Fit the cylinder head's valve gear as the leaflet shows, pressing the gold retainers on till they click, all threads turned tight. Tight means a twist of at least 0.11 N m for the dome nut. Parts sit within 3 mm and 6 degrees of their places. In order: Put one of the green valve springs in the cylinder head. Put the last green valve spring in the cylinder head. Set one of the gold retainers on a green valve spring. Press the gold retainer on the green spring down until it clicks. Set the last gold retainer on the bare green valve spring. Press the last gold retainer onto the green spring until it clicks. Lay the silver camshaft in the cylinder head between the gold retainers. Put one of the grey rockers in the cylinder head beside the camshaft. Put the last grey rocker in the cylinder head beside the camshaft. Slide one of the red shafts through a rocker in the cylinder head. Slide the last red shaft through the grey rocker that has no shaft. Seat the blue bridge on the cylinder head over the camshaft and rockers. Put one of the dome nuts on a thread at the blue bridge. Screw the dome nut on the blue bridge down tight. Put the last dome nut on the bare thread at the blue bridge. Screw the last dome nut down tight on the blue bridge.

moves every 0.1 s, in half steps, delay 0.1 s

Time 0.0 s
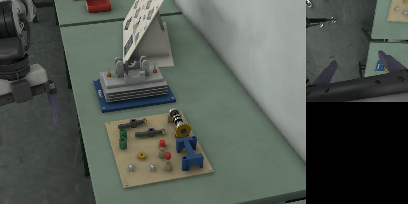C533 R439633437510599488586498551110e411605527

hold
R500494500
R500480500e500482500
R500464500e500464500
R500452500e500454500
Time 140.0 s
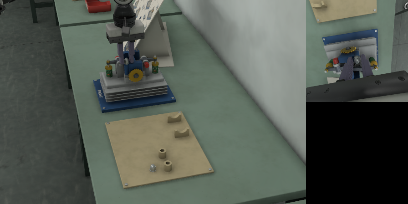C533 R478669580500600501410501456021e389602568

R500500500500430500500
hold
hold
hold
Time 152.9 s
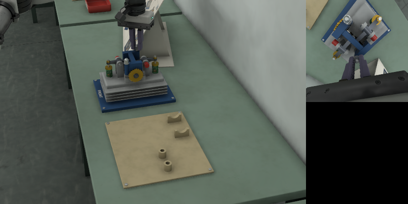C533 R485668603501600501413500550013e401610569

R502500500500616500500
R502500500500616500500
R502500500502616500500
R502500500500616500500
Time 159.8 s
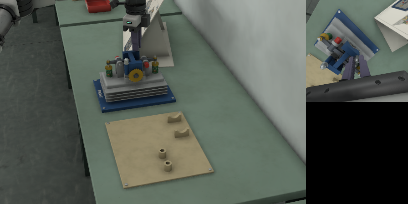C533 R485668603500600502551498586014e401613570

R500500500500618500500
R502500500500618500500
R502500500500618500500
R502500500500618500500
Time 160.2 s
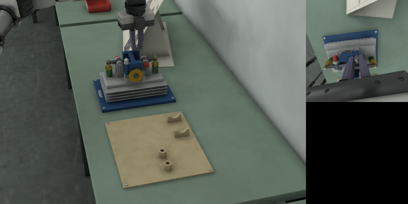C533 R485668603500600502596499526013e401614570

R500500500500618502500
R500500500500618502500
R500500498500618502500
R500500498500610500510
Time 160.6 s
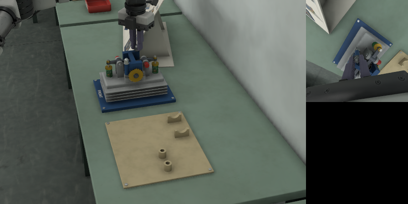C533 R485668603501600502582500443013e401616570

R500500500500570500508
hold
hold
hold
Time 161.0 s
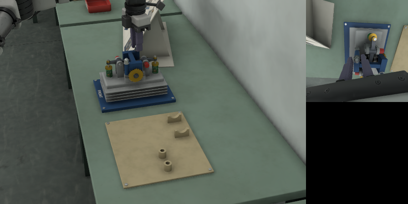C533 R485668603501600502552501415021e401616570

hold
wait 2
R500500500500452500500
R500500500500404500500
R500500498500384500500e500502500
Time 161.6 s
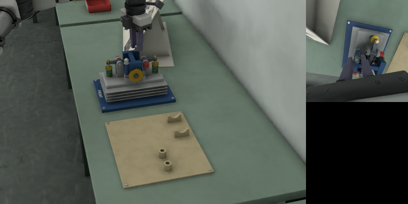C533 R485668603501600502571501429021e401616570

R500500500500382500500
R500500500500382500500
R500500500500382498500
R500500500500382498500
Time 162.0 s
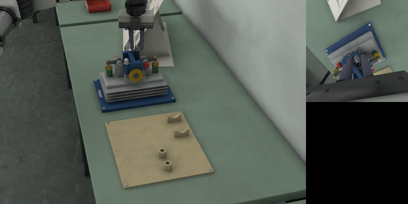C533 R485668602500600502598499519021e401615570

R500500500500382500500
R500500500500382500500
R500500500500382500500
R500500500500382500500
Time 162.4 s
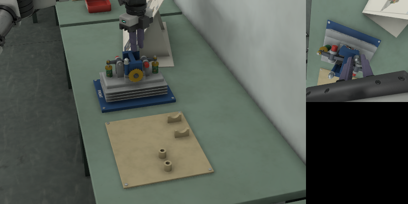C533 R485668603500600502557499582021e401614570

R500500500500384500500
R500500500500384500500
R500500500502382500500
R500500500502382500500
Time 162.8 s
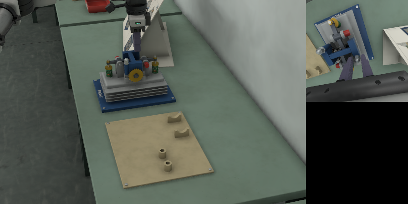C533 R485668603500600501475499597021e401612569

R500500500500382498500
R500500500500382498500e498498500
R498500500500382500500
R500500500500382500500
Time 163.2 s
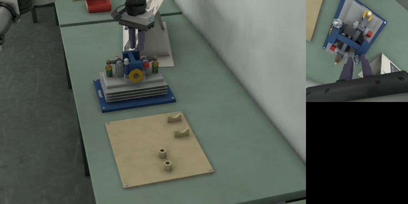C533 R485668603500600501405500533021e401611569

R500500500500382500500
R500500500500382500500
R500500500500382500500
R500500498500382500500
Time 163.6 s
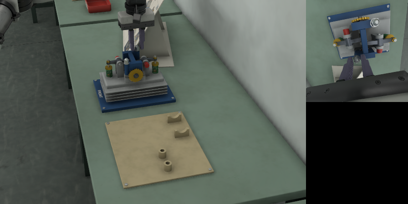C533 R485668603500600501414501448021e401608569

R500500498500390502479
R500500500500430500500
hold
hold
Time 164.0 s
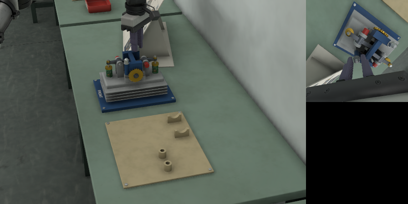C533 R485668602500600501452501412015e402606568

hold
hold
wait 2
R498500500500548502500
R498500500500596502500
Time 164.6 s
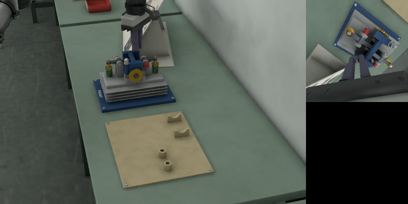C533 R485668603500600501449501414013e401606568

R500500500500616500500
R500500500500618500500
R500500500500618500500
R500500500498618500500
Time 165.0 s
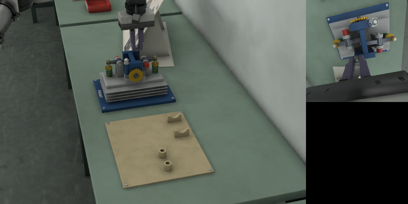C533 R485668602500600501400500493013e401609569

R500500500500618500500
R500500500500618500500
R500500500500618500500
R500500500500618500500
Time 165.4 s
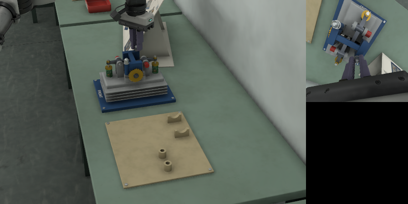C533 R485668602500600501423499564013e401611569

R502500500500618500500
R502500500500618500500
R502500500500618500500
R502500500500618500500
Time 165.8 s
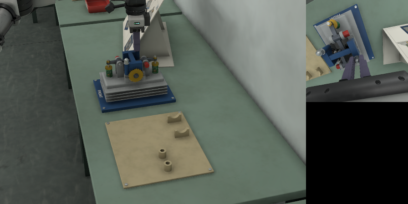C533 R485668603500600502499498600013e401612570

R502500500500618500500
R502500500500618500500
R502500500500618500500
R502500498500618500500
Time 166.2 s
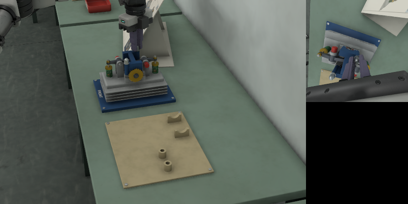C533 R485668603500600502576499565013e401614570

R502500498500618500500
R502500498500618502500
R500500498500618502500
R500500498500618500500
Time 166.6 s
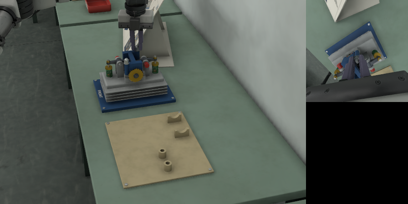C533 R485668603500600502599500484013e401615570

R500500498498618500500
R500500498498610500510
R500500498500570500508
hold
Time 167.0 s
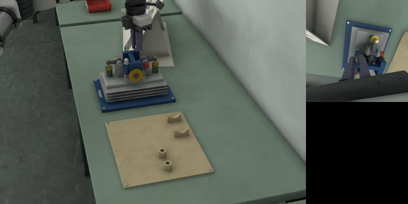C533 R485668603501600501554501416013e401616570

hold
hold
hold
hold
hold
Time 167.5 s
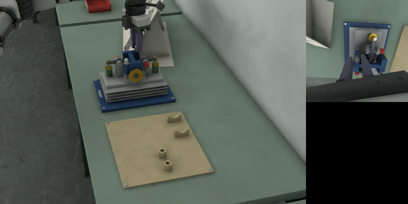C533 R485668602501600501552501415021e401616570

R500500500500452500500e504506501
R500500500500404500500
R500500500500384500500
R500498500500382500500
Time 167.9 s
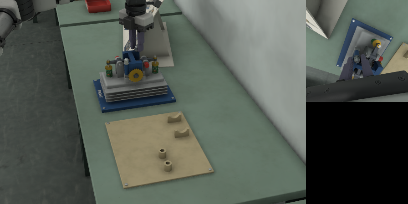C533 R485668603500600501590500456021e401617570

R500500500500382500500
R500500500500382500500
R500500500500382500500
R500500500500382500500
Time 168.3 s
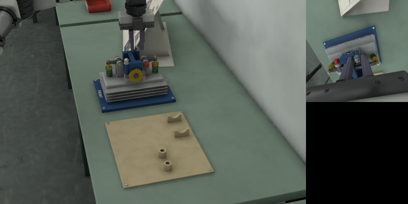C533 R485668602500600501595500530021e401615570

R500500500500382500500
R500500500500382500500
R500500500502382500500
R500500500502382500500
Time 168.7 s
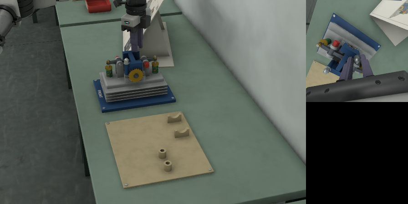C533 R485668602500600501538499593021e401614570

R500500500500382500500
R500500500500382500500e500500500
R500500500500384500500
R500500500500384500500
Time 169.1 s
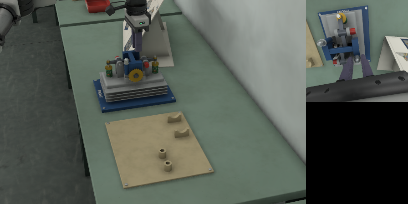C533 R485668602500600501454499589021e401613569

R500500500502382500500
R500500500502382500500
R498500500500382500500
R500500500500382500500
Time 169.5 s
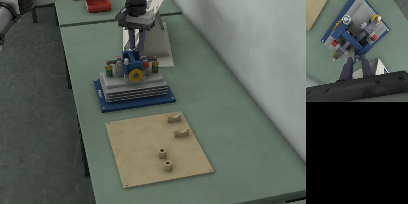C533 R485668603500600501401500511021e401610569

R500500500500382500500
R500500500500382500500
R500500500500382500500
R500500500500390500479
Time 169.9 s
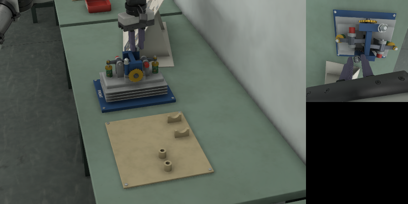C533 R485668603500600501421500439021e401609569

R500500500500430500500
R500500500500474500500
hold
hold
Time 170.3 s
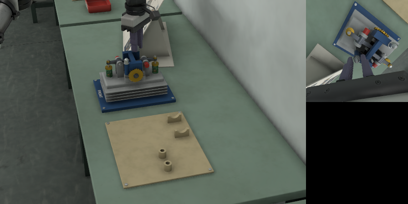C533 R485668603500600501453501412015e402607568

hold
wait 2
R500500498500548500500
R500500500500598500500
R500500500500618500500
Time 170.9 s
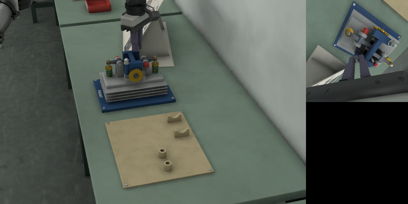C533 R485668603500600501441501419013e402607569

R500500500500618500500
R500500500500616500500
R500500500500618500500
R500500500500618500500
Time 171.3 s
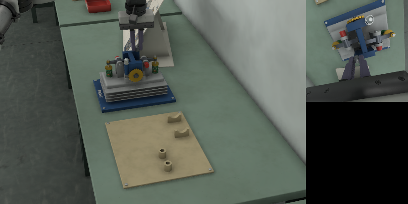C533 R485668603500600501400500503013e401610569

R500500500500618500500
R500500500500618500500
R500500500500618500500
R500500500500618500500
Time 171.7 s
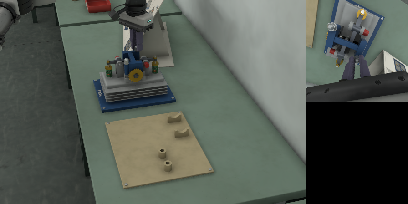C533 R485668603500600501430499571013e401611569

R500500500500618500500
R500500500500618500500
R500500500500618500500
R500500500500618500500
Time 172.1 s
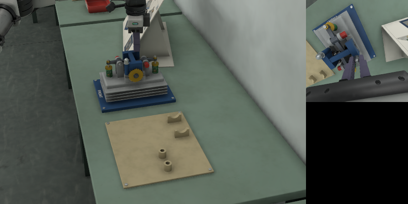C533 R485668603500600502521498598013e401614570

R500500500500618502500
R500500500500618502500
R500500500500618500500
R500500500500618500500
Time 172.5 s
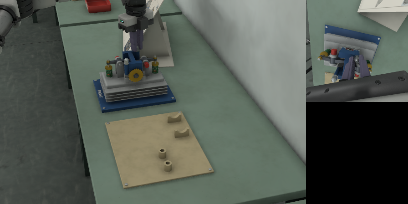C533 R485668603500600502583499556013e401614570

R500500500500618500500
R500500500500618500500
R500500500500618500500
R500500500500618502500
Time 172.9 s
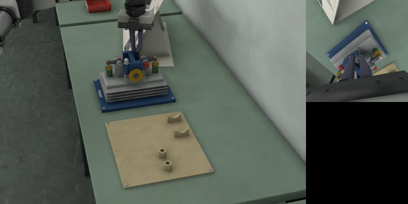C533 R485668603501600501596500473013e401616570

R500500500500610502510
R500498500500570500508
hold
hold
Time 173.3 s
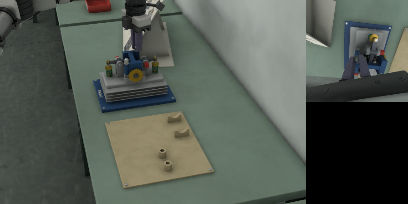C533 R485668603501600501554501416013e401616570

hold
hold
hold
hold
R500502498500452500500e504506501
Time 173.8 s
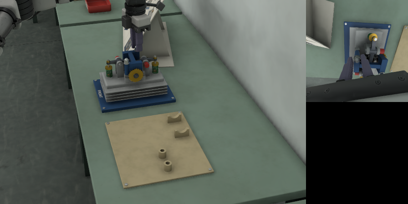C533 R485668603501600501553501415021e401616570

R500502498500404500500
R500500500500384500500
R500498502500382500500
R500500500500382500500
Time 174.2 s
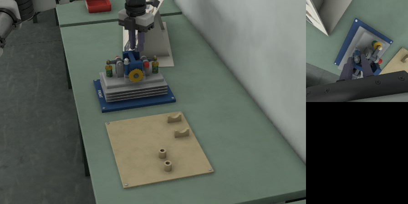C533 R485668603500600502590500456021e401617570

R500502500500382500500
R500502500500382500500
R500500500500382500500
R500498500500382500500
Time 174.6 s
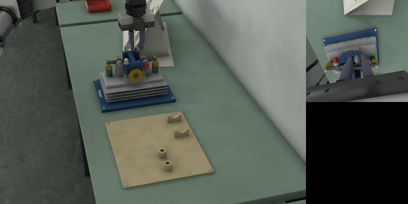C533 R485669603500600501591500540021e401615570

R500500500500382500500
R500502500500382500500e498500500
R500500500502382500500
R500500498502382500500
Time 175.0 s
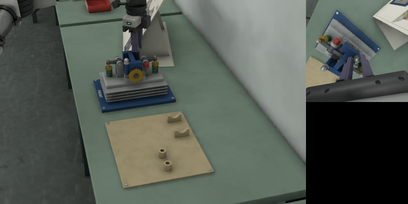C533 R485668603500600501528499596021e401614570

R500500498500382500500
R500500500500382500500
R500500500500384500500
R500500500502384500500
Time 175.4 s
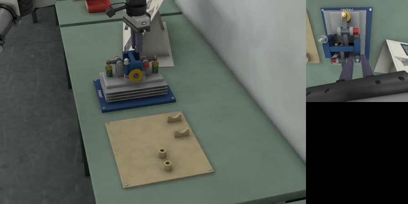C533 R485668602500600501444499583021e401612569

R500500500502382500500
R500500500500382500500
R500500500500382500500e500498500
R500500500500382500500
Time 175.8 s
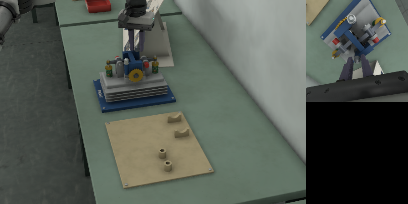C533 R485668602500600501400500500021e401610569

R500502500500382500500
R500500500500382500500
R502500500502390500479
R502500498500430500500
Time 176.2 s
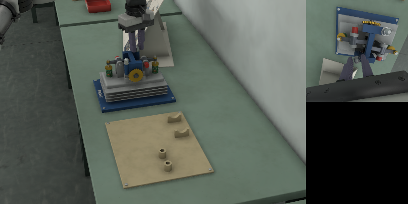C533 R485668602500600501435501424021e402608569

hold
R498500500500496500500
R498500498
hold
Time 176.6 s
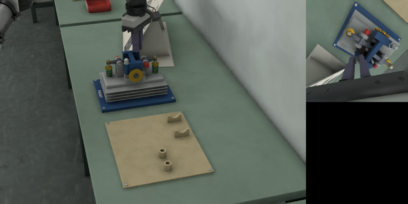C533 R486669602500600501453501412013e402608569

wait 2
R498500498500548502500
R498500498500596502500
R498500500500616500500
R498500500498616500500
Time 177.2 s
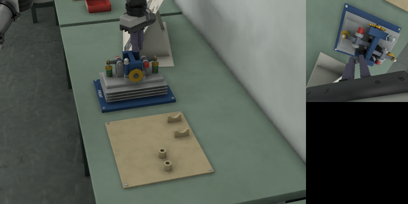C533 R485669602500600501426501432013e402609569

R500500500498616500500
R500500500500616500500
R500500502500614500500
R502500502500614500500
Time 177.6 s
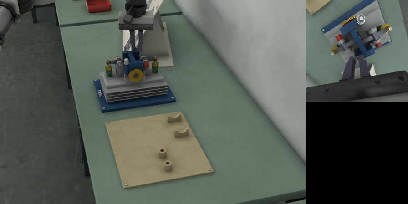C533 R485669602500600501401500512013e401611569

R502500502500616500500
R504500501500616500500
R504500501500616500500
R504500499500616500500
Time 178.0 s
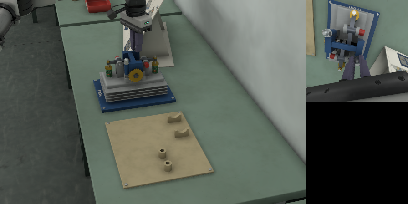C533 R485669602499600501452498588014e401613570

R506500499498616498500
R506500499498616500500
R506500497500616500500
R506500497500616498500
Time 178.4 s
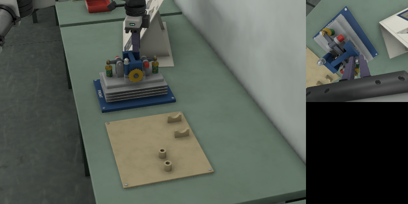C533 R485669603499600502535499594014e401614570

R505500495498616498500
R505500495498616500500
R505500495498616500500
R503500493498612500500
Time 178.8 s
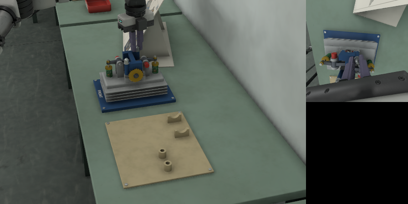C533 R485669603500600502589499545013e401615570

R503500493498592500500
R503500493498568500500
R501500494498552500500
R501500494498542500500
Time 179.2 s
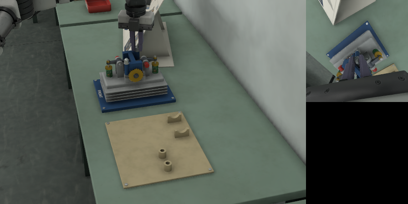C533 R485669603500600502598500480014e401616570

R501500494498526500500
hold
hold
R501500494498502500510
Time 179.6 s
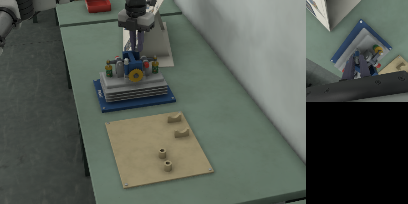C533 R485669603501600502592500462014e401616570

hold
hold
hold
R500500500
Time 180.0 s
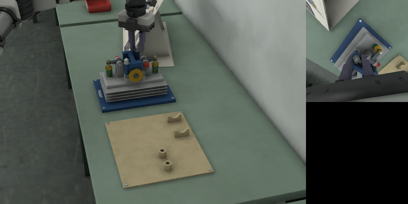C533 R485669602500600501592500461024e401616570

hold
hold
hold
R500482500
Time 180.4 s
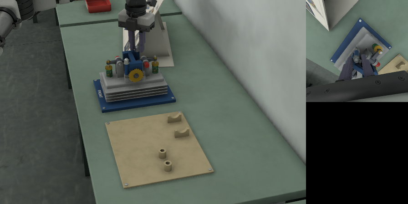C533 R485669602500600501592500461024e401616570

R498464498502498500513
R487456482506498497500
R472456462509500493535e443482500
R459456441511500490500e419484498
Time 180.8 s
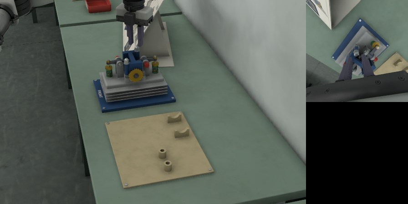C533 R484662599502600504592500462029e399613570

R449456427514500488540e408480494
R445456419516500487530
R445456417514500488536
R445458419514500488500
